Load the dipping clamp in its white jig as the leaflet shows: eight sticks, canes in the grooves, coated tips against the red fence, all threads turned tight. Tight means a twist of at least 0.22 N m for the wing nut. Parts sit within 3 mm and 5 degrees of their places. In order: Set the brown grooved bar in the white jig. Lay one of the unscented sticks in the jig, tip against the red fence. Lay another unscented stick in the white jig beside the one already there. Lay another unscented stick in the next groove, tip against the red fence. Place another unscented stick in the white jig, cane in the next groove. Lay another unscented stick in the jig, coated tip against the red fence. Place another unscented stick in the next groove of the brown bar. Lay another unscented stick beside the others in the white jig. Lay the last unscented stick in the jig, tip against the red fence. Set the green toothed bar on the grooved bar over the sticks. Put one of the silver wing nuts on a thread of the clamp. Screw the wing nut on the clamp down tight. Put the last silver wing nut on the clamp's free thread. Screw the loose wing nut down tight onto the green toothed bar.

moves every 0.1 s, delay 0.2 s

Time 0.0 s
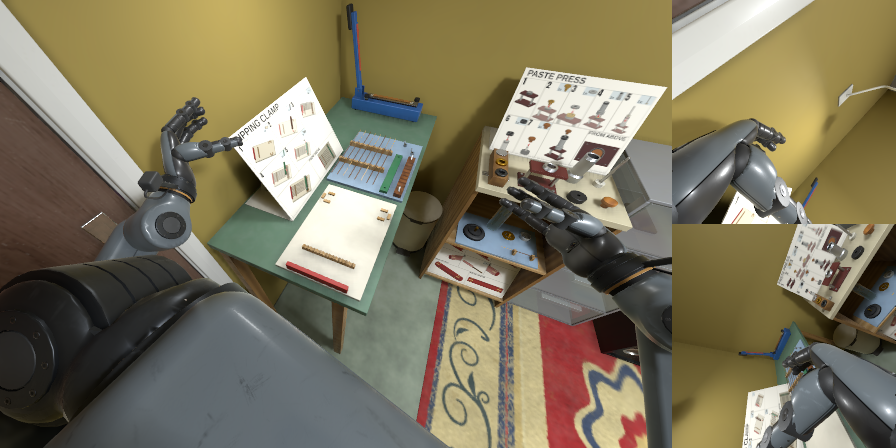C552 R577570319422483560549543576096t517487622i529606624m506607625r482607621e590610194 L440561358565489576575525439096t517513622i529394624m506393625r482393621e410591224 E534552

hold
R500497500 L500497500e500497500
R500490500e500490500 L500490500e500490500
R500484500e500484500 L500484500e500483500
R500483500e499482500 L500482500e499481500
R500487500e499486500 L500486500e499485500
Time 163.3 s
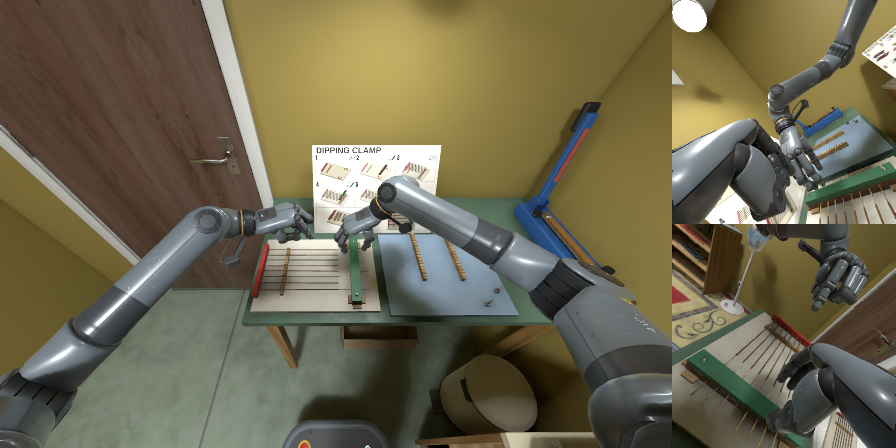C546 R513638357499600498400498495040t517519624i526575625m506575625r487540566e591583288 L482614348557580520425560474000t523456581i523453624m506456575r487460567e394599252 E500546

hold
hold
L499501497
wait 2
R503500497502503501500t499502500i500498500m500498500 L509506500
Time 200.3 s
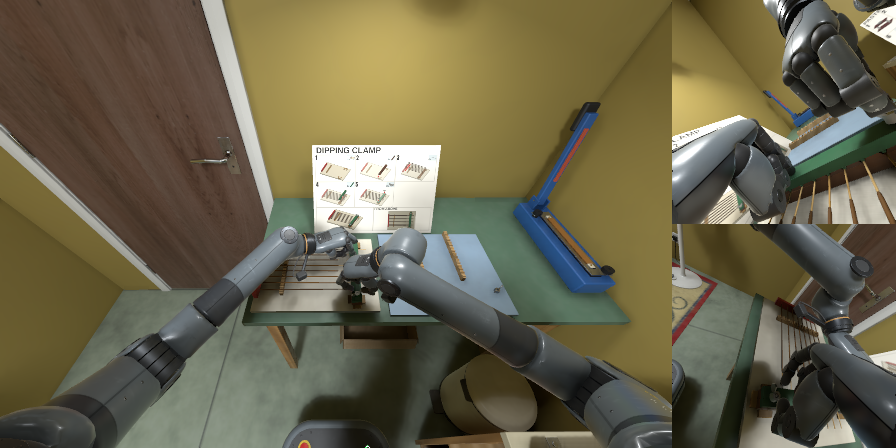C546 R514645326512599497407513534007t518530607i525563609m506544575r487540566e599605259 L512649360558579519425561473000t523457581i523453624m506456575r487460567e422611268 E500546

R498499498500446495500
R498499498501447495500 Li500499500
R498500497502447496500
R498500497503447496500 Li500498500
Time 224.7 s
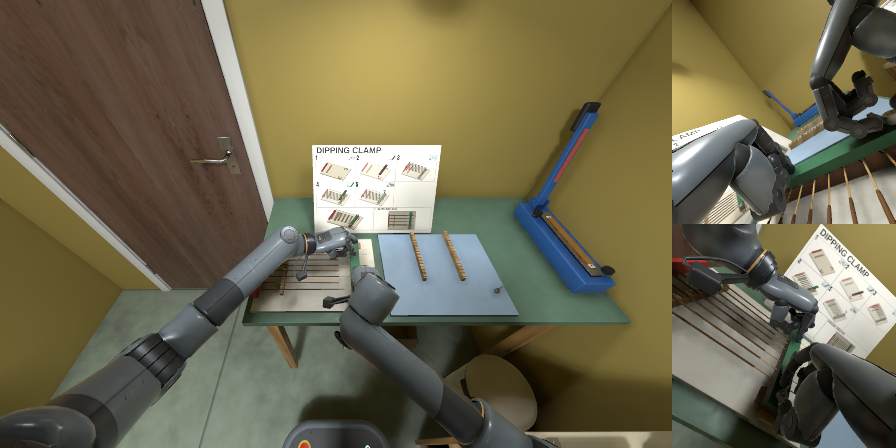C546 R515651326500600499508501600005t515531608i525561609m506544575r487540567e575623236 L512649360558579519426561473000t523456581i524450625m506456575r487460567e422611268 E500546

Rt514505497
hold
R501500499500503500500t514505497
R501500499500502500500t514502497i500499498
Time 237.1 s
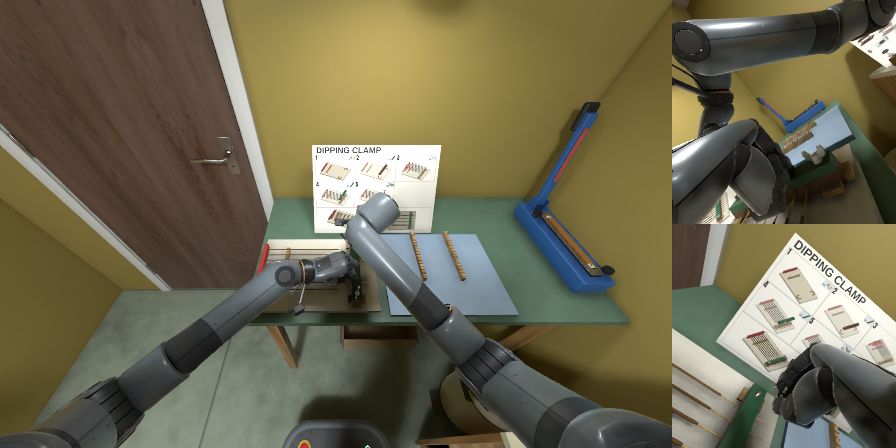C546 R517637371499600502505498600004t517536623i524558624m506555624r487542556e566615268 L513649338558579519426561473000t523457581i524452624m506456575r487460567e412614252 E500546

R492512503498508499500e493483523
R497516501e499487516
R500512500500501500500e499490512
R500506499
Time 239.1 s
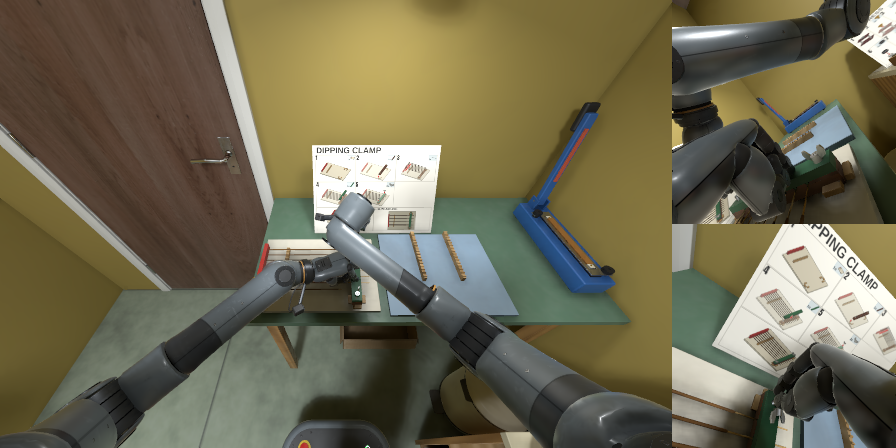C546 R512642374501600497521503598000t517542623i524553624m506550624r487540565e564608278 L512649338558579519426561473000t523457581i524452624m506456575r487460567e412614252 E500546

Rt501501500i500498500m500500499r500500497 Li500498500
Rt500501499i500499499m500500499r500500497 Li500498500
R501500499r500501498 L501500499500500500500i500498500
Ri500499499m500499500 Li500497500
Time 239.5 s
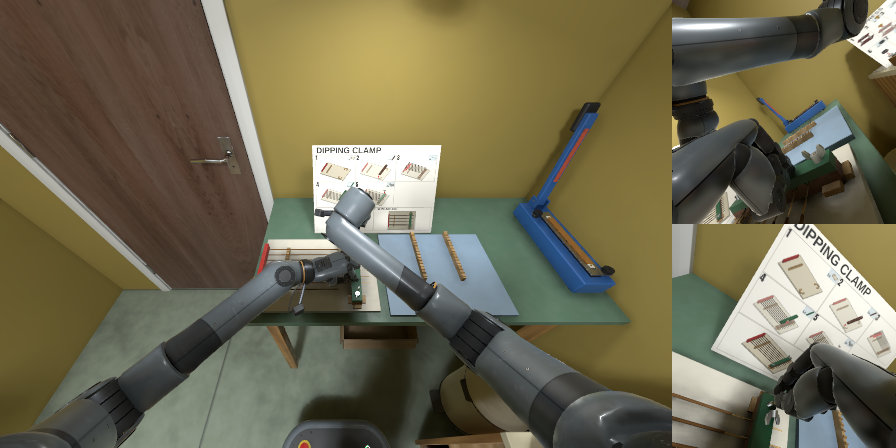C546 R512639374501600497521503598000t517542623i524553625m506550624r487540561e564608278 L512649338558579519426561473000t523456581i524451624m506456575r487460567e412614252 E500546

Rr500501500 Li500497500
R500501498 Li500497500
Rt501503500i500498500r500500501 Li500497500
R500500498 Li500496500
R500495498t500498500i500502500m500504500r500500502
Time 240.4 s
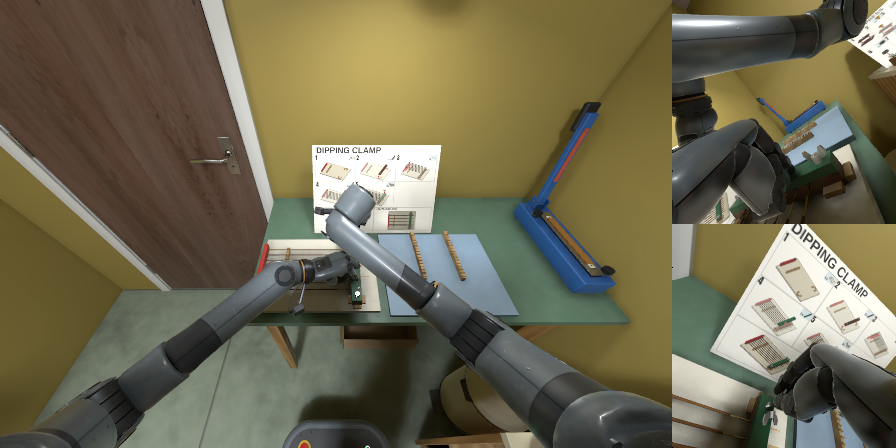C546 R512637373501600497521503598000t517539623i524556625m506554624r487541563e564608278 L513649338558579519426561473000t523456581i524451624m506456575r487460567e412614252 E500546

hold
hold
hold
Ri500501500
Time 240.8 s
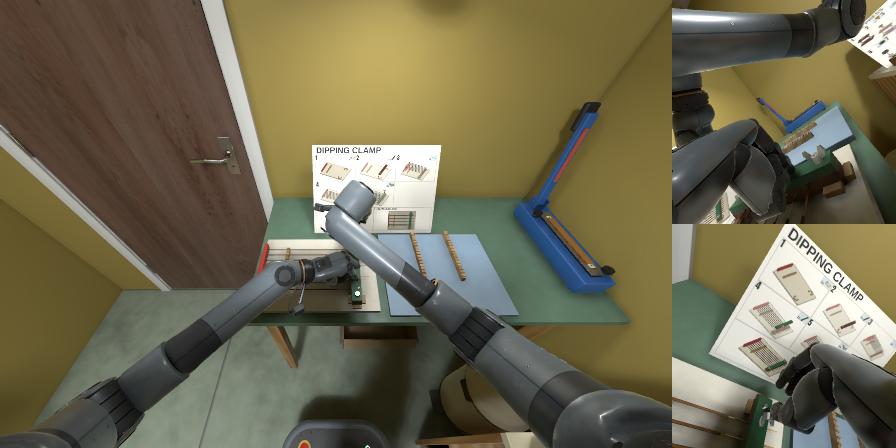C546 R512634373501600497521503598020t517529623i525565625m506565624r487540566e563607279 L513649338558579519426561473000t523456581i524451624m506456575r487460567e412614252 E500546

Rt500494502i501508502m500494497
Rt500480503i502522503m500483483
Rt500469501i503530501m500479466
Rt500467497i503530497m500486460
Rt500477496i502519496
Rm500499488 Li500496501
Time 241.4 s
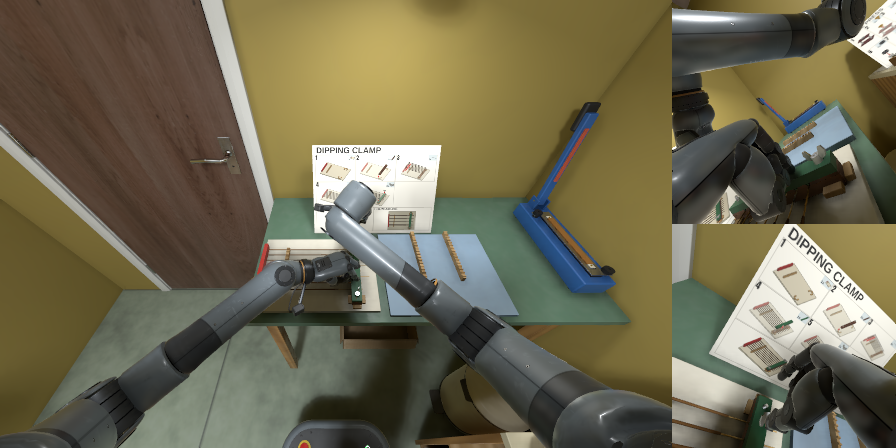C546 R512634373501600497521503598041t517510626i527587628m506548606r487540566e563607279 L513649338558579519426561473000t523456581i524451624m506456575r487460567e412614252 E500546

Rm500500495
Rm500501496
Rm500501497
hold
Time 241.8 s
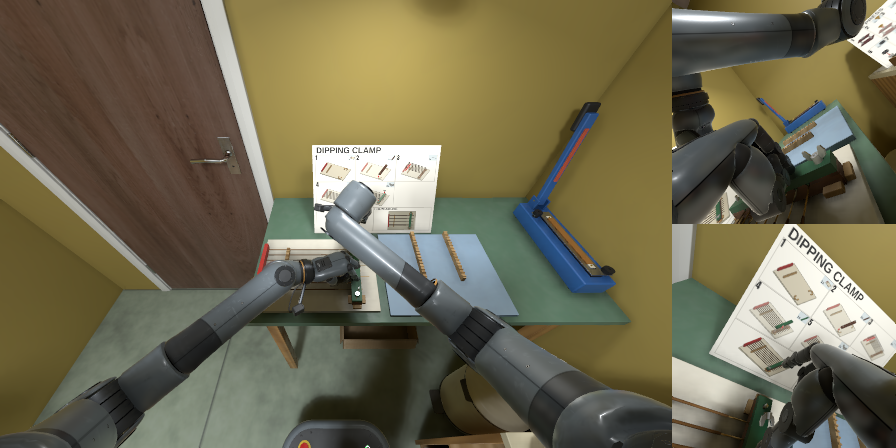C546 R512635373501600497521503598070t517488622i529605624m506543578r487540566e563607279 L512649338558579519426561473000t523456581i524450625m506456575r487460567e412614252 E500546

hold
R501501498501494500500t500505501i500499500
R501501497501487500500t500513502i499494502 Li500497500
R501502497502482500500t500516499i499489501 Li500497500
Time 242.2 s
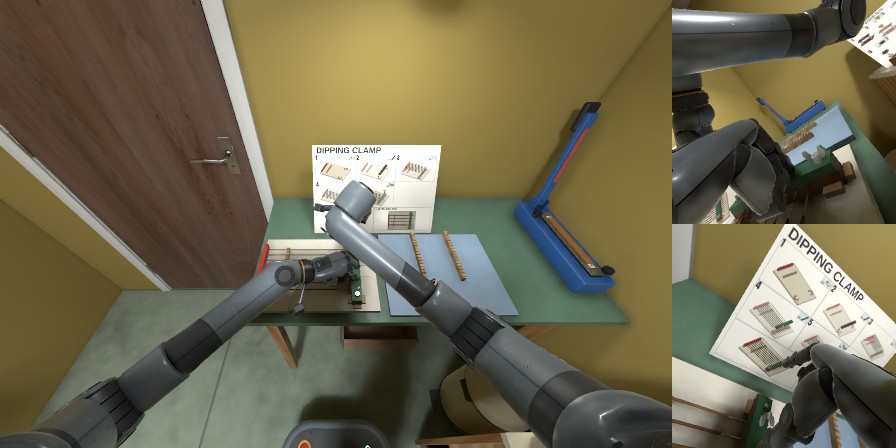C546 R512634373501600497520503598071t517488622i529605624m506544575r487540566e563607279 L513649338558579519426561473000t523456581i524450625m506456575r487460567e412614252 E500546

R501502497503479500500t500514495i498486500
R501502497503477500500t500512489i499490498
R501502497502476500500t500511486i499491491
R501502497502476500500t500504494i499489485
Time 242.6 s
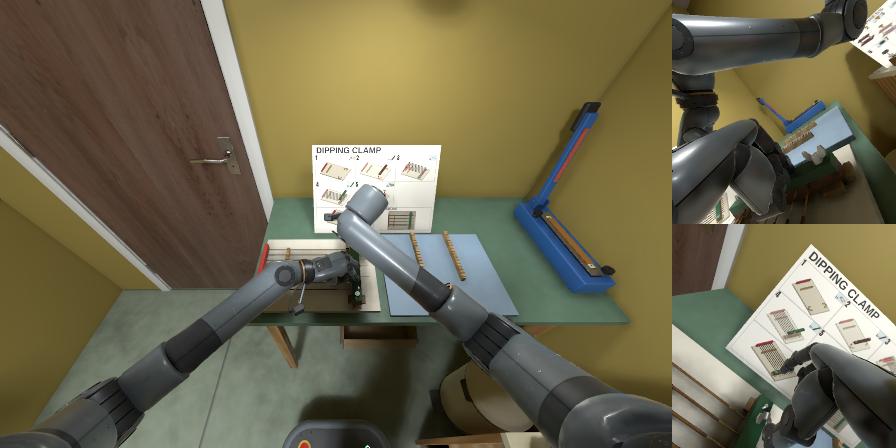C546 R512635373502600501492499600045t517506620i528591625m506544575r487540566e570608277 L512649338558579519426561473000t523456581i524450625m506456575r487460567e412614252 E500546

R502502497503476500500t500503495i499490487 Li500497500
R502502497503476500500t501503498i500499501m500500499
R502502497502476500500t501512496i499494503m500500497r500500498
R501501497502477500500t500500501i500500499m500499500r500500501
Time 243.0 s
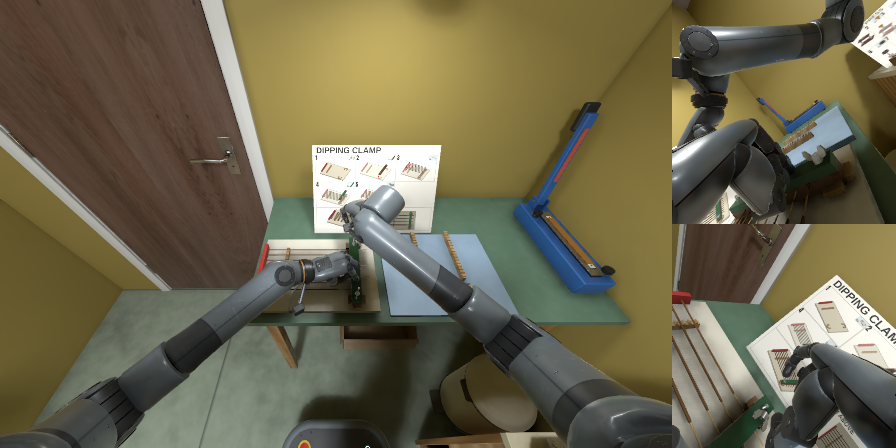C546 R513636372502600506457496590030t517514610i527578611m506544575r487540566e578606275 L513649338558579519426561473000t523456581i524451625m506456575r487460567e412614252 E500546

R501501497502477500500t500504500i499492493m500500499r500500499
R501502497502476500500t500495500i501505498m500500502r500500501
R502502497503476500500t500499499i500503501m500500501
R502502497503476500500t500496499i500503499m500500501
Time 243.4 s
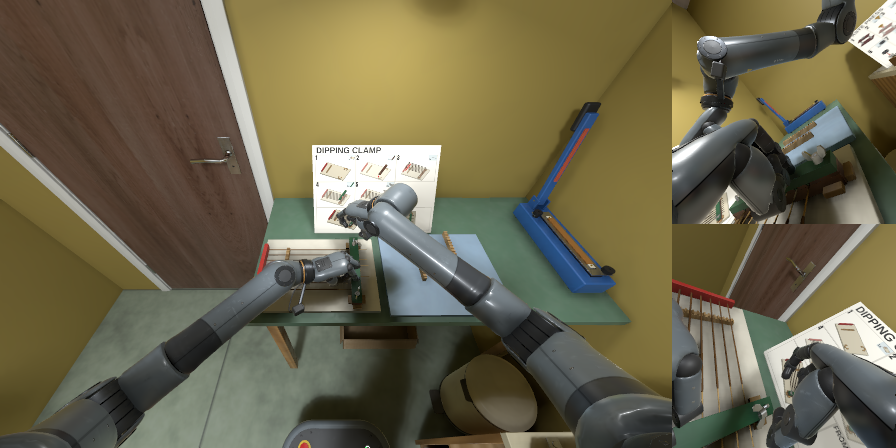C546 R513636372500600509428493569023t517519609i526574610m506544574r487540566e584602276 L513649338558579519426561473000t523456581i524451625m506456575r487460567e412614252 E500546

R502502497502476500500
R501501497502476500500
R502501497502477499500
R502502496502476499500
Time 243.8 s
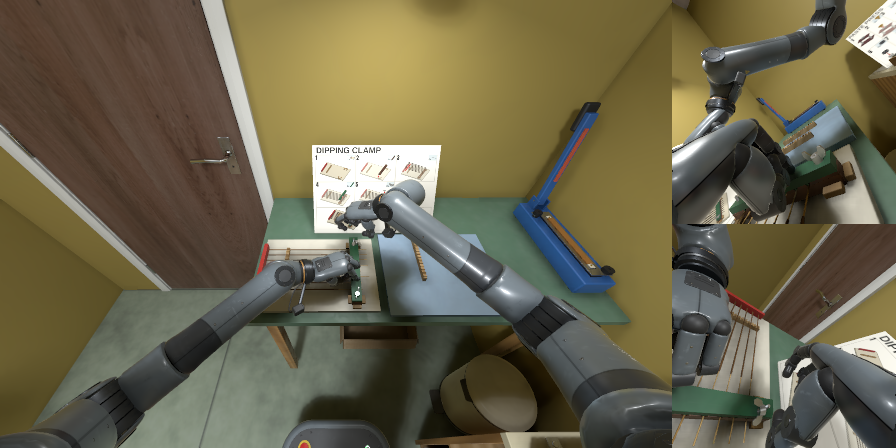C546 R513637371496599512408491538028t517516608i527577609m506544575r487540566e588597279 L512649338558579519426561473000t523456581i524451625m506456575r487460567e412614252 E500546

R501501497502477500500
R501501497502481500500
R501501497501485500500
R501501497500491500500
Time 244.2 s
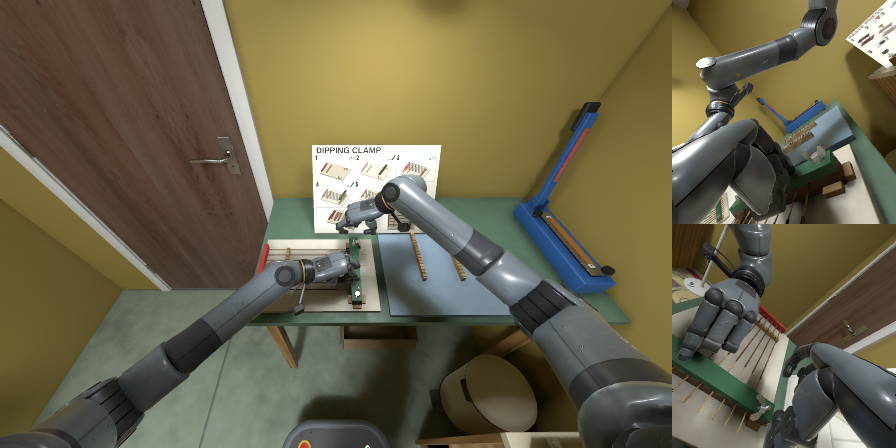C546 R514638371492599514401491505028t517515608i527577609m506544575r487540566e586593284 L512649338558579519426561473000t523456581i524451625m506456575r487460567e412614252 E500546

hold
hold
hold
hold
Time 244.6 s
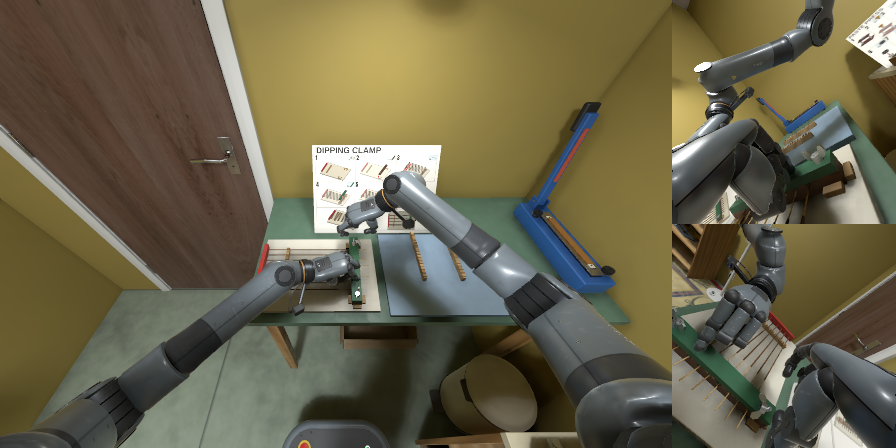C546 R514638370490599513401491494028t517515608i527577609m506544575r487540566e585591286 L512649338558579519426561473000t523456581i524451625m506456575r487460567e412614252 E500546

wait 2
Li500497500
R500499499
hold
R501500498
hold
R501500498501500500500
R501501498503500502500
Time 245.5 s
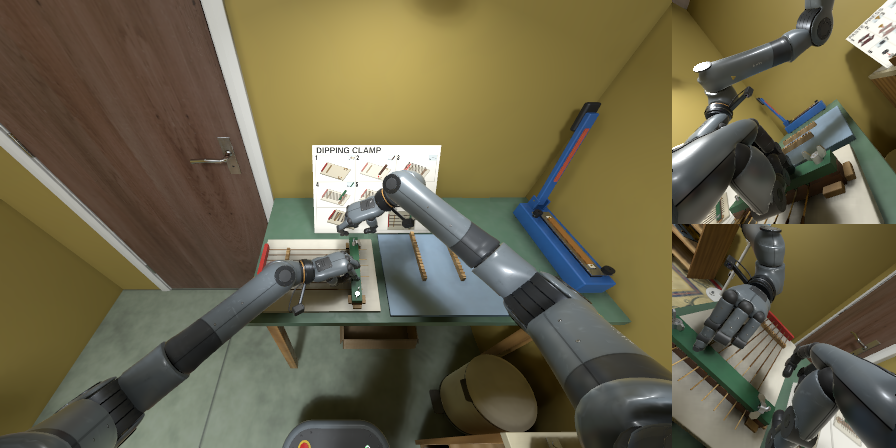C546 R514638370490599513401491494028t517515608i527577609m506544575r487540566e585591287 L513649338558579519426561473000t523456581i524451625m506456575r487460567e412614252 E500546

R501502498506501504500
R501502497508502505500
R502502497509502505500 Li500497500
R502504497509502506500 Li500497500
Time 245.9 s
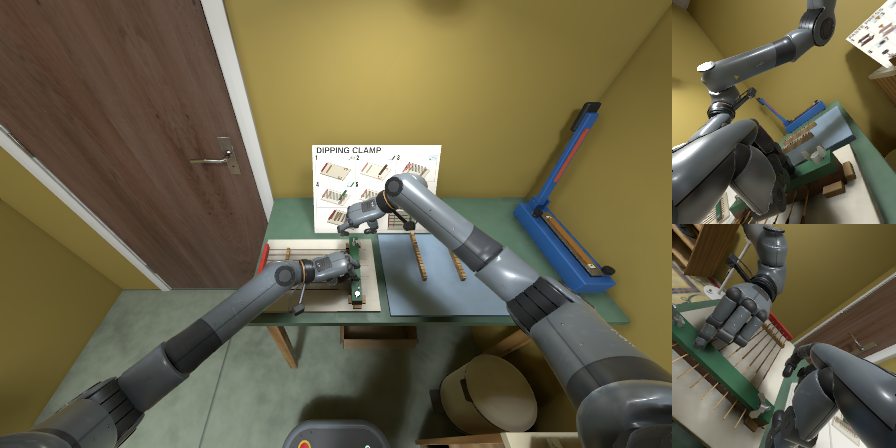C546 R514638370488598518401488494029t517515608i527577609m506544575r487540566e586593284 L513649338558579519426561473000t523456581i524451625m506456575r487460567e412614252 E500546

R502504497509502506500 Li500497500
R501503497509502506500 Li500497500
R501503497509501506500 Li500497500
R501504498509501506500 Li500497500
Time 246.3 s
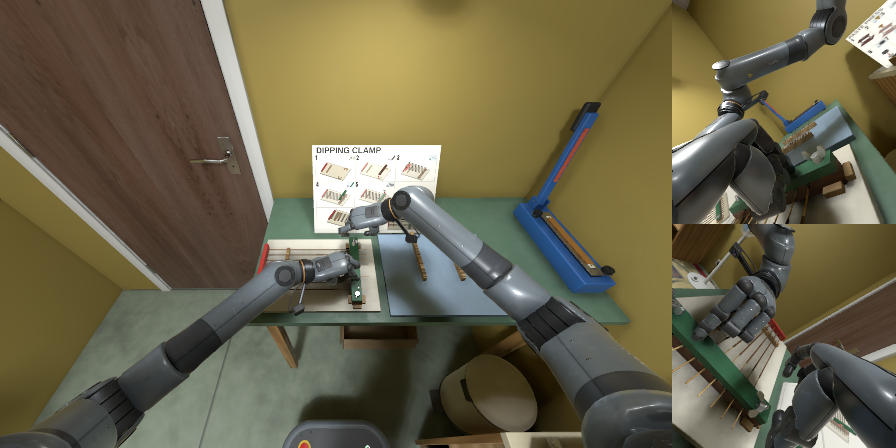C546 R514639370480593530402481495029t517515608i527577609m506544575r487540566e590597278 L512649338558579519426561473000t523456581i524451625m506456575r487460567e412614252 E500546

R501504497510502506500 Li500497500
R501504497509502506500 Li500497500
R501503497509502506500 Li500497500
R501503497509502506500 Li500497500
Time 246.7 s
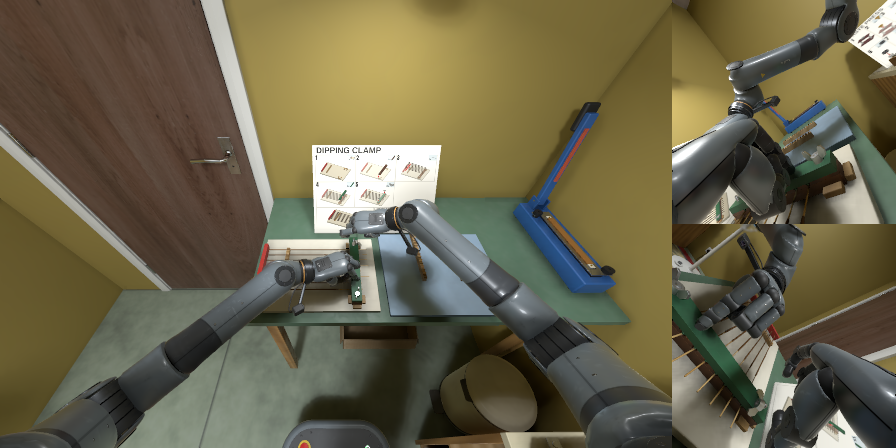C546 R514640370473586543404473494029t517515608i527577609m506544575r487540566e591602271 L512649338558579519426561473000t523456581i524451625m506456575r487460567e412614252 E500546

R501504498509502506500 Li500497500
R501504498509501506500 Li500497500
R501505497509501505500e491505501 Li500497500
R500509497506501504500 Li500497500
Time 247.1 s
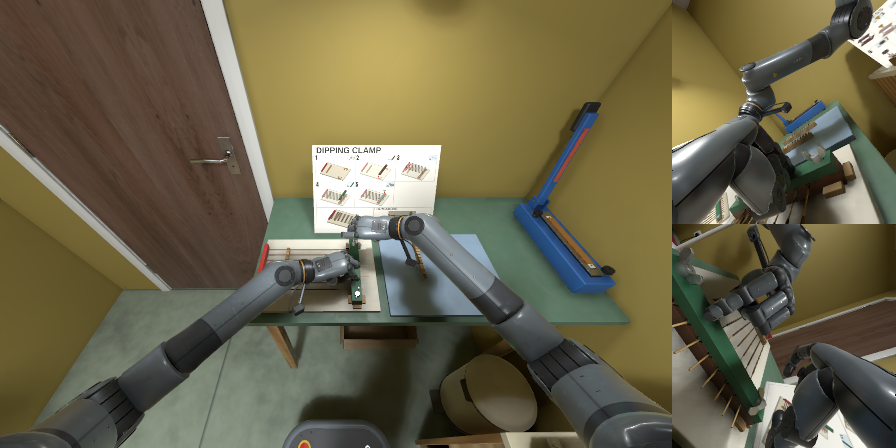C546 R514641371466577555407465492029t517515608i527577609m506544575r487540566e592606265 L512649338558579519426561473000t523456581i524451625m506456575r487460567e412614252 E500546

R500512498503501502500 Li500497500
R500509498 Li500497500
R501504498501500500500 Li500497500
Li500497500
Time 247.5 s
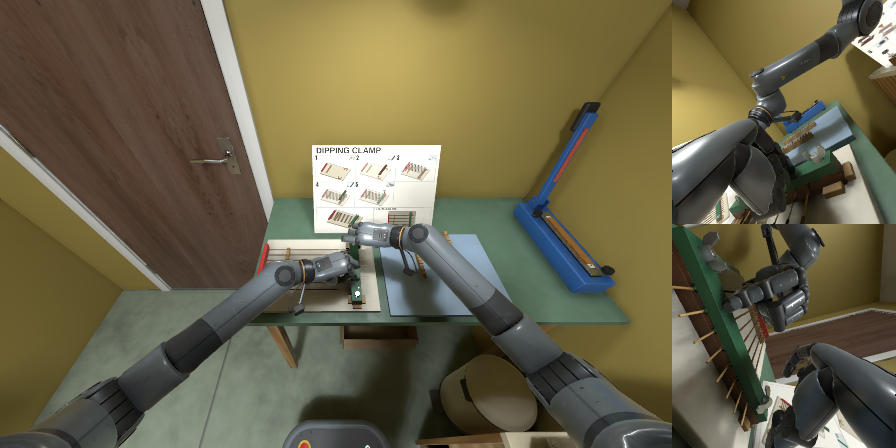C546 R514644370463569562409460490029t517515608i527577609m506544575r487540566e590609261 L512649338558579519426561473000t523456581i524451625m506456575r487460567e412614252 E500546

Li500497500
R500500499 Li500497500
Li500497500
Li500497500
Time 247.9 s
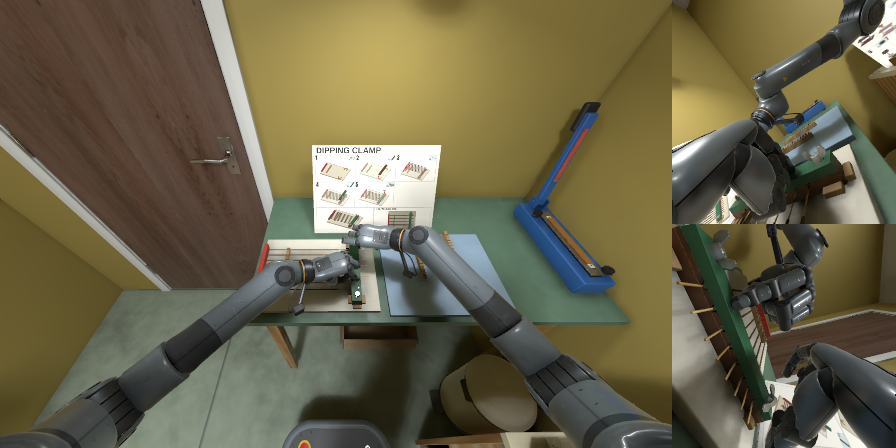C546 R514645370462568562409460489029t517515608i527577609m506544575r487540566e590610261 L512649338558579519426561473000t523456581i524451625m506456575r487460567e412614252 E500546

Li500497500
R500501498 Li500497500
R500504499499500502500 Li500497500
R500507500499500503500 Li500497500
R500507500499500502500 Li500497500
R500508499 Li500497500
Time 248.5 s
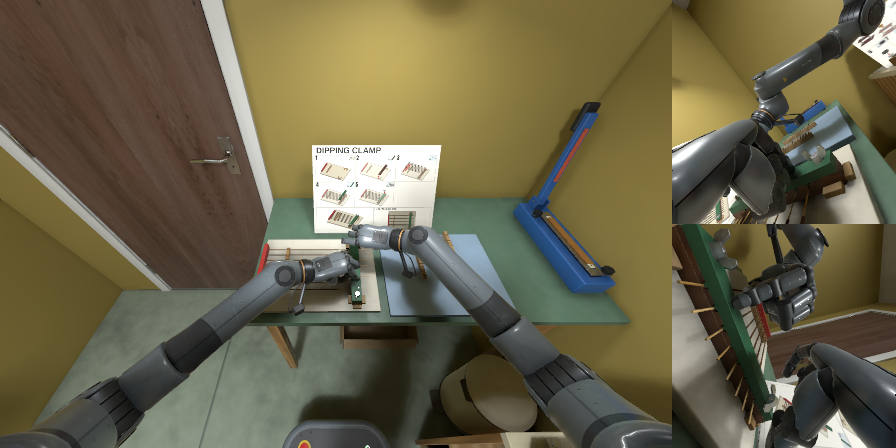C546 R514646370462569562410459490029t517515608i527577609m506544575r487540566e589610261 L512649338558579519426561473000t523456581i524451625m506456575r487460567e412614252 E500546

R500507499 Li500497500
R500507498 Li500497500
R501505498 Li500497500
R501503498500500500500 Li500497500
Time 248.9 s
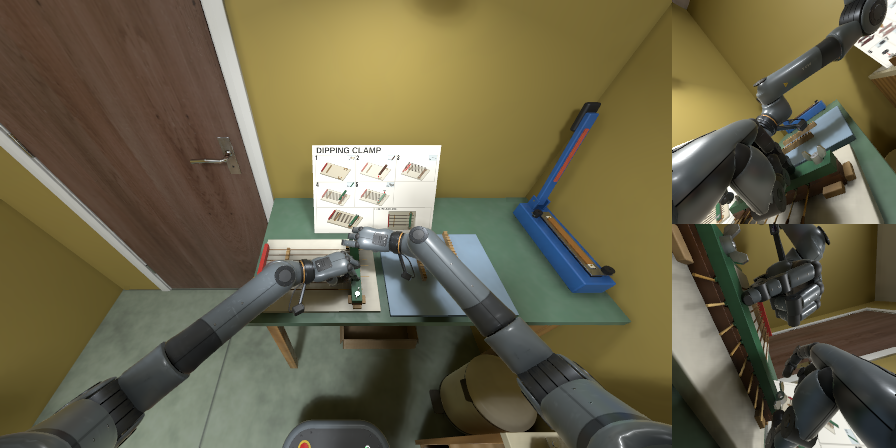C546 R514649371460568561410457490029t517515608i527577609m506544575r487540566e588611261 L513649338558579519426561473000t523456581i524451625m506456575r487460567e412614252 E500546

R501501499 Li500497500
Li500497500
Li500497500
Li500497500
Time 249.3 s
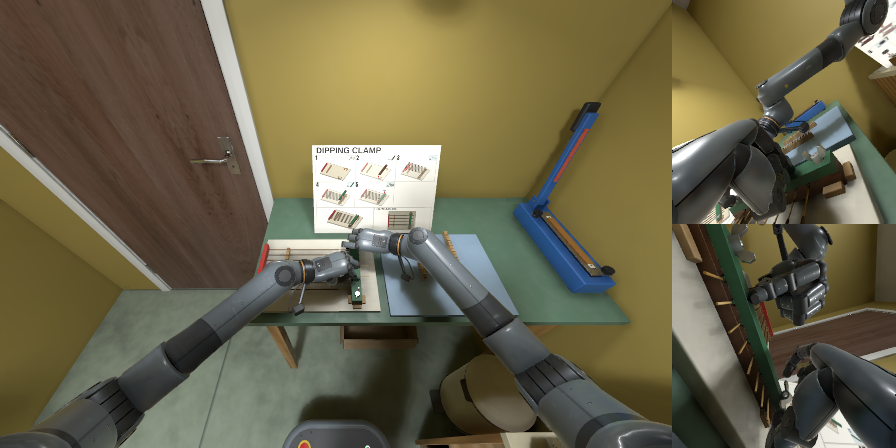C546 R514651371460568561411456490029t517515608i527577609m506544575r487540566e587611261 L512649338558579519426561473000t523456581i524451625m506456575r487460567e412614252 E500546

Li500497500
Li500497500
Rt500503500i500497500 Li500497500
Rt500505500i500495500 Li500497500
Ri500495500 Li500497500
Rt500504500i500495500 Li500497500
Ri500495500 Li500497500
Rt500502500i500495500 Li500497500
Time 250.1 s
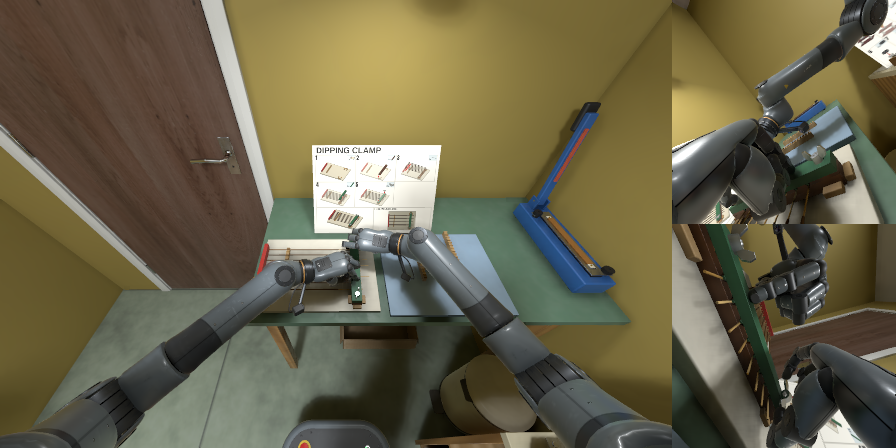C546 R514651371460568561411457490022t517519608i526573609m506544575r487540566e587611261 L513649338558579519426561473000t523456581i524451625m506456575r487460567e412614252 E500546

Rt500498500i500499500 Li500497500
Rt500501499i500498499m500500498r500500498 Li500497500
Rm500500497r500500497 Li500497500
Rt501504499i500497499m500500497 Li500497500
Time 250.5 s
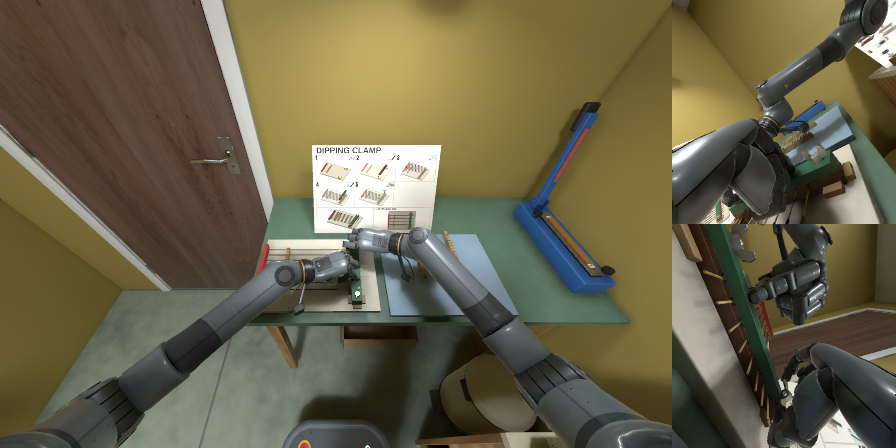C546 R514651371460568561411457490020t517520608i526569609m506544575r487540566e587611261 L513649338558579519426561473000t523456581i524451625m506456575r487460567e412614252 E500546

Rt500503500i500497499m500500497r500500497 Li500497500
Ri500496499m500500497r500500497 Li500497500
R500499498m500500497 Li500497500
R500497499t501503499m500500497r500501498 Li500497500
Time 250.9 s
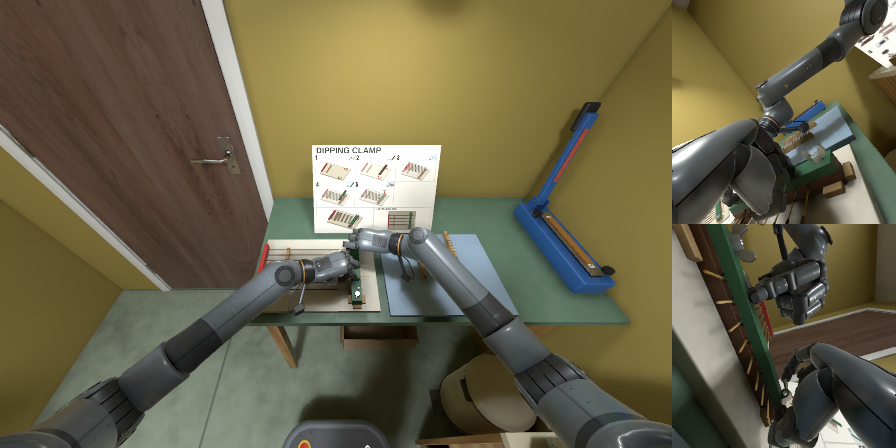C546 R514651371460568561410457490018t517521607i526569609m506544571r487540563e587611261 L513649338558579519426561473000t523456581i524451625m506456575r487460567e412614252 E500546

R500494499 Li500497500
R500492499 Li500497500
R501491499 Li500497500
R500488499 Li500497500
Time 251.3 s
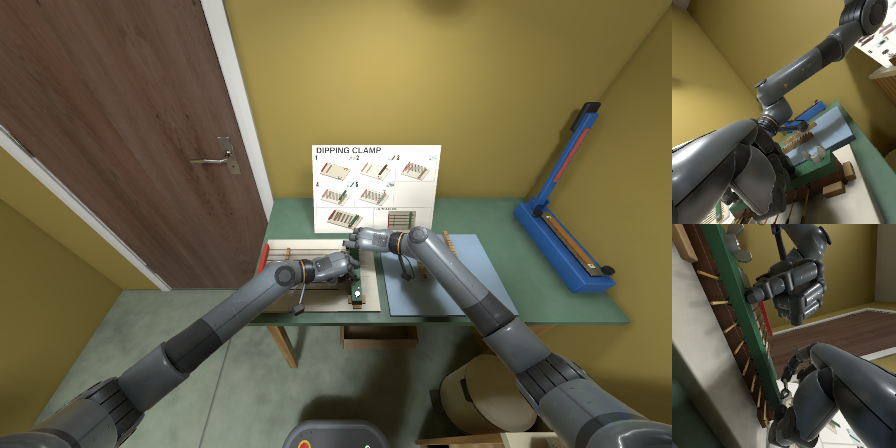C546 R514649371460568561410457490017t517522608i526568609m506544568r487541560e587611261 L513649338558579519426561473000t523456581i524451625m506456575r487460567e412614252 E500546

R500487499
R500491499500500500500 Li500497500
R500496499
R501499499
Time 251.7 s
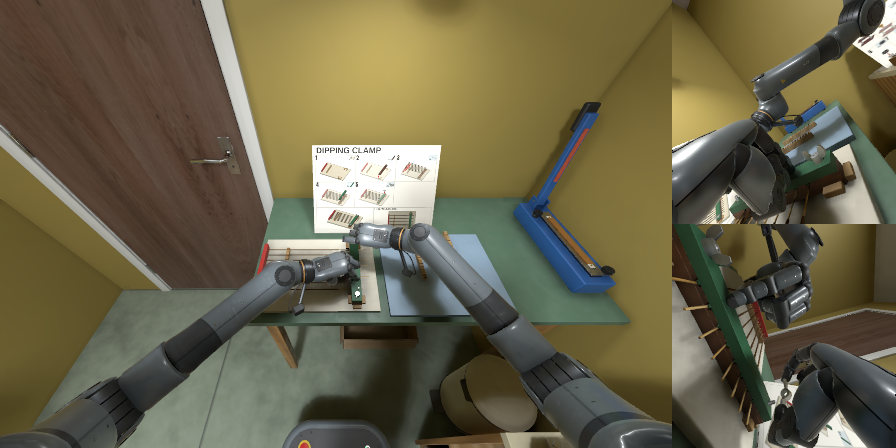C546 R514644371460568561410457490017t517522608i526568609m506544567r487541560e589610261 L512649338558579519426561473000t523456581i524451625m506456575r487460567e412614252 E500546

hold
hold
R500500498
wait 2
R500500499497502501500
R500499499495504501500
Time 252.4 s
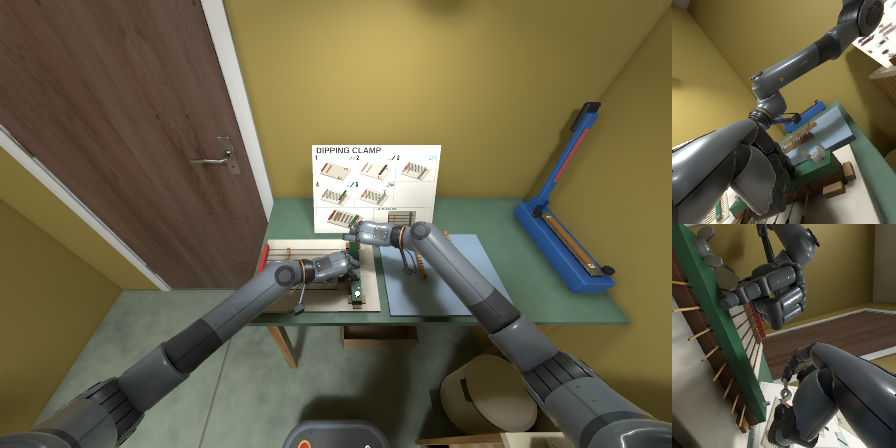C546 R514643371460568561411456490017t517522608i526568609m506544567r487541560e589610262 L513649338558579519426561473000t523456581i524451625m506456575r487460567e412614252 E500546

R500498499495504501500
R500498499494504501500
R499498499494505501500
R499498499494505501500
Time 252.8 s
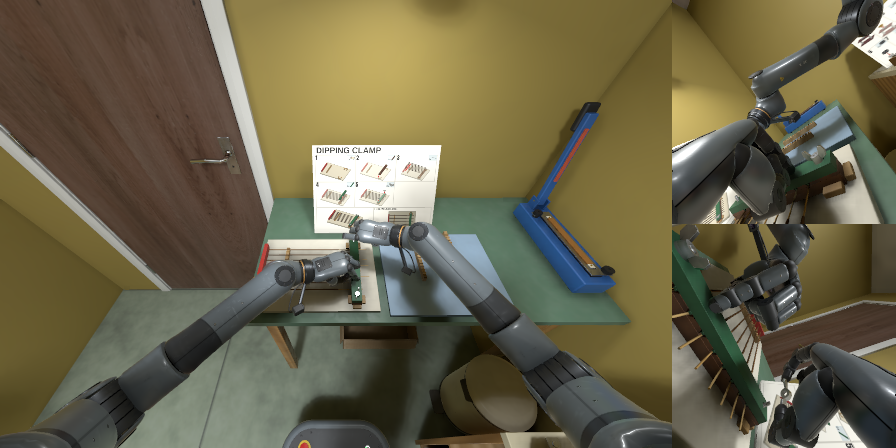C546 R514643371461571558411455496017t517522608i526568609m506544567r487541560e590609262 L513649338558579519426561473000t523456581i524451625m506456575r487460567e412614252 E500546

R500499499494505500500
R500498499494505500500
R500498499494505501500
R500498499494505501500e495495515
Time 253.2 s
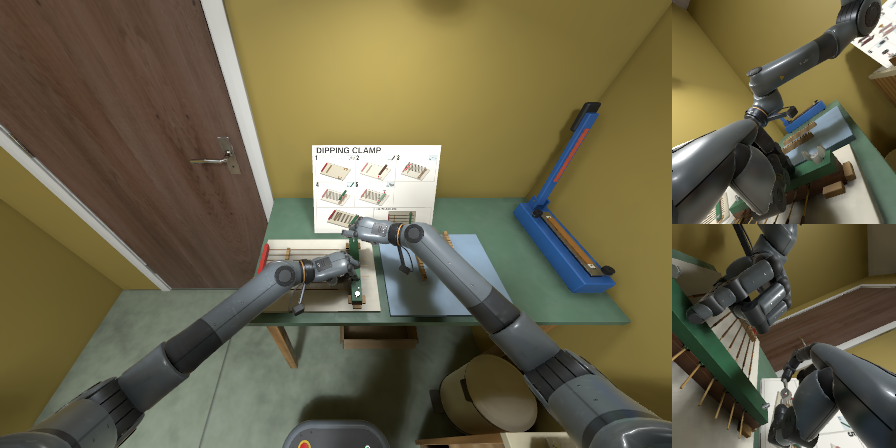C546 R514643372464576554411454507017t517522608i526568609m506544567r487541560e590609262 L513649338558579519426561473000t523456581i524451625m506456575r487460567e412614252 E500546

R500499499494505501500
R500499499494504501500
R499499498494504501500 Li500498500
R499499499494505500500
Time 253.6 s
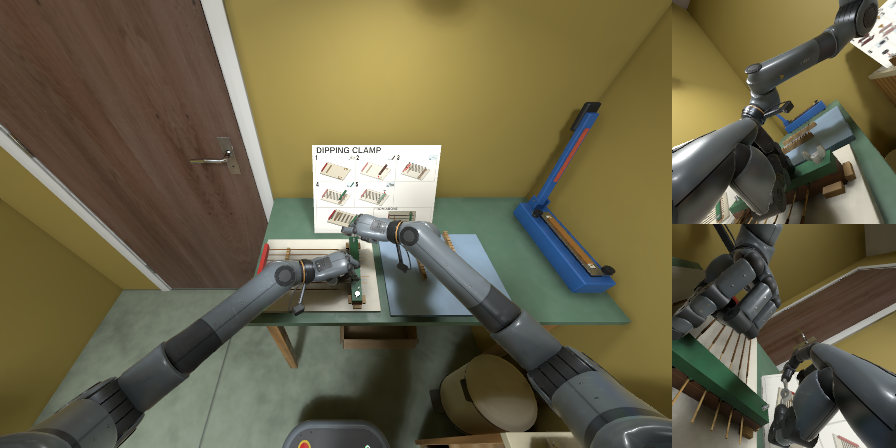C546 R514642372467581549413454518017t517522608i526568609m506544567r487541560e591608263 L513649338558579519426561473000t523456581i524451625m506456575r487460567e412614252 E500546

R499499499494505500500
R499499499493505501500 Li500497500
R499499498493505501500 Li500497500
R500499499494505501500 Li500497500
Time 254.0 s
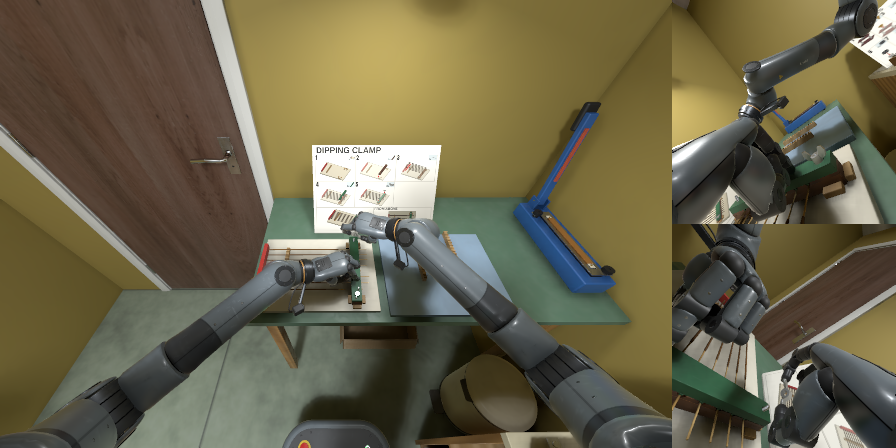C546 R513641372470585543415455528017t517522608i526568609m506544567r487541560e590608264 L513649338558579519426561473000t523456581i524451624m506456575r487460567e412614252 E500546

R500499499494504501500 Li500497500
R500499499494504501500 Li500497500
R499499499494505501500 Li500497500
R499499499494505501500 Li500497500
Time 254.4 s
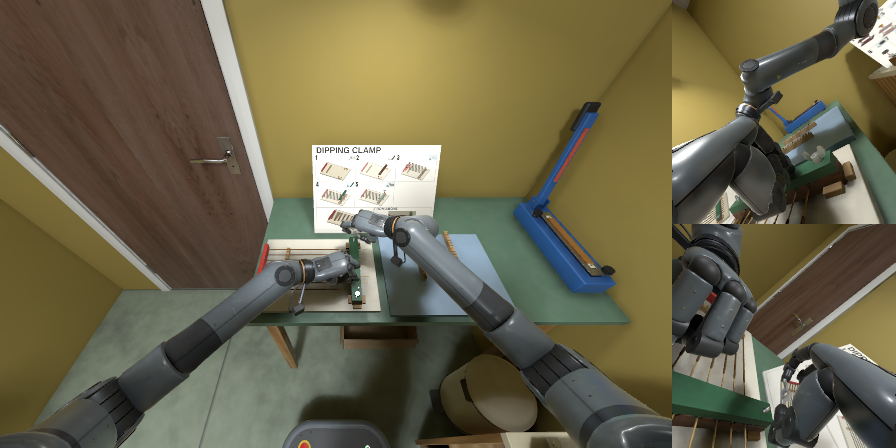C546 R513641372471589536418457538017t517522608i526568609m506544567r487541560e589608264 L513649338558579519426561473000t523456581i524451624m506456575r487460567e412614252 E500546

R499498499494505501500 Li500497500
R500499499494505500500 Li500497500
R500499499494504500500 Li500497500
R500499499494504501500 Li500497500
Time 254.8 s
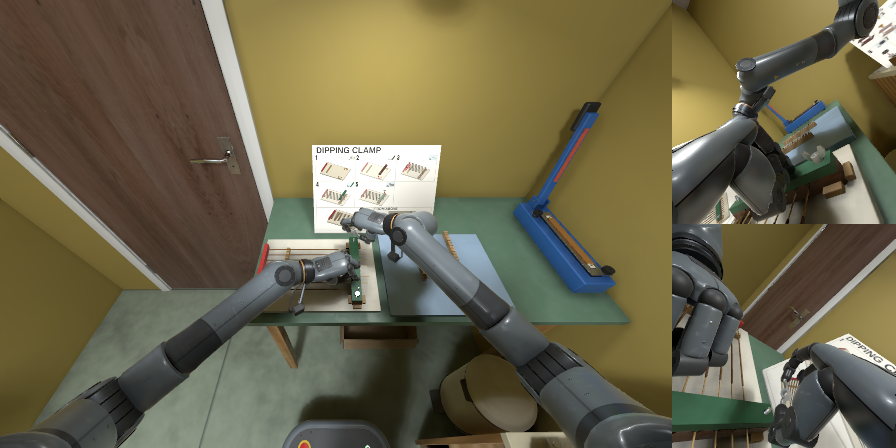C546 R513640372472591530422460548017t517522608i526568609m506544567r487541560e588609265 L513649338558579519426561473000t523456581i524451624m506456575r487460567e412614252 E500546

R499499499494505501500 Li500497500
R499500499494505501500 Li500497500
R500499499494504501500 Li500497500
R500499499494504501500 Li500497500
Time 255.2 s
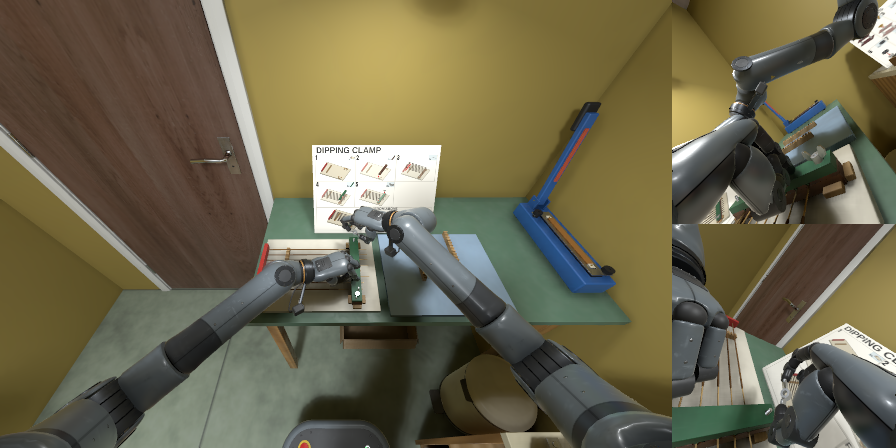C546 R513640372473593523426464556017t517522608i526568609m506544567r487541560e586609266 L512649338558579519426561473000t523456581i524451624m506456575r487460567e412614252 E500546

R500499499493505501500 Li500497500
R500499499493505501500 Li500497500
R499499499494505500500 Li500497500
R499500499494505500500 Li500497500
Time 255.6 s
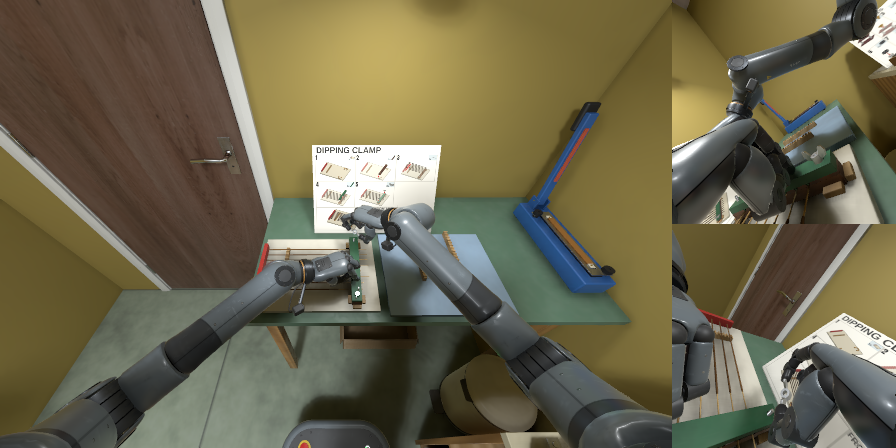C546 R513640372473595516430469565017t517522608i526568609m506544567r487541560e584609267 L512649338558579519426561473000t523456581i524451624m506456575r487460567e412614252 E500546

R500500498494504501500 Li500497500
R500500499494504501500 Li500497500
R500500499494505502500 Li500497500
R500500499495505503500 Li500497500
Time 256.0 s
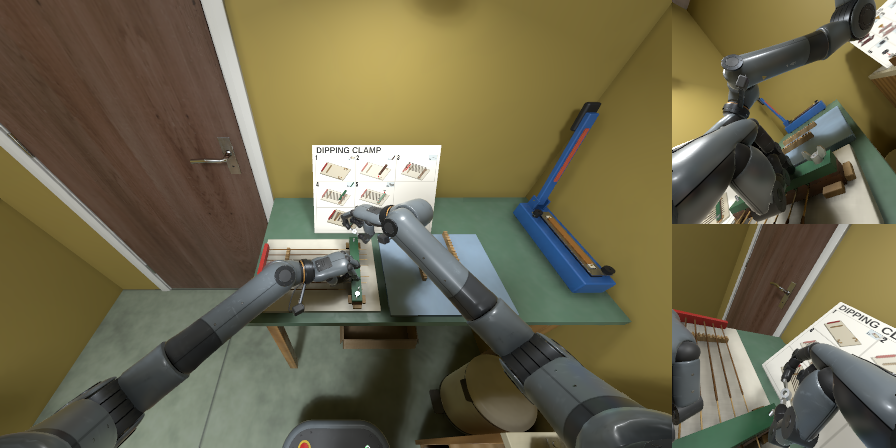C546 R513639372473596508435475572017t517522608i526568609m506544567r487541560e583609269 L513649338558579519426561473000t523456581i524451624m506456575r487460567e412614252 E500546

R500501499495504504500 Li500497500
R500502499496504504500 Li500497500
R501501499498503502500 Li500497500
Li500497500
